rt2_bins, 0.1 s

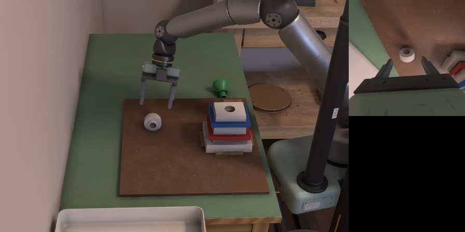R 290 528 914, -37 26 -89, -25 -95 -17, 78. Base. Camera -1019 840 1904, 76 -22 -61, -26 -96 2

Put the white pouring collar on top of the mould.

0 126 129 124 128 128 128 73 128 128 128
